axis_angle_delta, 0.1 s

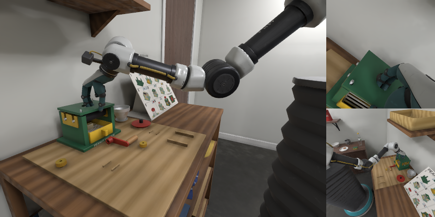R 600 -446 142, 3 -2 -100, 78 -63 4, 34, tips 16 22 124, 24 71 125, 7 71 125, -10 43 56, -22 41 51. Base. Camera 488 129 303, -23 -93 -29, -97 23 2

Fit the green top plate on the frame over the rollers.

position: 0.0 -0.1 -0.2; rotation: -0.55 -0.83 0.08 0.3; gripper: 1.9; thumb: 0.2 2.3 -0.6; index: -0.2 -1.2 -0.3; middle: -0.1 -1.2 -0.4; ring: 0.0 0.0 0.0; little: 0.0 0.0 0.0
base: 0.0 0.0 0.0
